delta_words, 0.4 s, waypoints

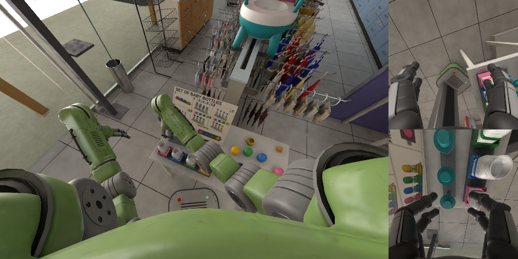R -139 700 386, 1 100 -1, -31 0 -95, 60, tips 19 -38 147, 18 38 147, -18 38 147, -18 -38 146. L -424 635 277, 0 100 0, 69 0 72, 126, tips 18 74 147, 18 -74 147, -18 -74 147, -18 74 147. Base. Camera 850, 0 87 50, 100 0 0

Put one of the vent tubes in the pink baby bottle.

R right 2 down 9 away 15 tipaway 0 open 1t500500499i500500499m500500499r500500500 L near 1 B500500500
